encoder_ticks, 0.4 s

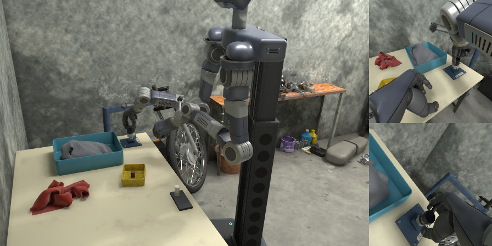R joints -3 17 -3 86 -30 -83 57, 514 -257 875, -1 0 -100, 61 -80 -1, 44, tips 16 17 124, 24 76 125, 6 76 125, -10 41 63, -21 38 58. L joints -79 -8 25 109 161 60 -105, 351 -81 911, 5 -51 -86, -100 -10 0, 21, tips 14 -22 125, 15 -72 125, 6 -43 74, -10 -40 66, -21 -39 59. Torso joints 672. Base. Camera 401 1377 1602, -10 -91 -39, -99 10 3
2016,2237,2010,3025,1705,1106,2701,44,16,17,124,24,76,125,6,76,125,-10,41,63,-21,38,58,1145,1961,2331,3291,3882,2736,857,21,14,-22,125,15,-72,125,6,-43,74,-10,-40,66,-21,-39,59,672,0,0,2048

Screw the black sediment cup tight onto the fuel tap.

2233,2172,1949,3102,2072,1290,2039,44,16,17,124,24,76,125,6,75,125,-10,41,65,-21,39,59,1145,1962,2332,3291,3882,2737,855,21,15,-22,125,15,-72,125,6,-43,74,-10,-40,66,-21,-39,59,672,0,0,2048
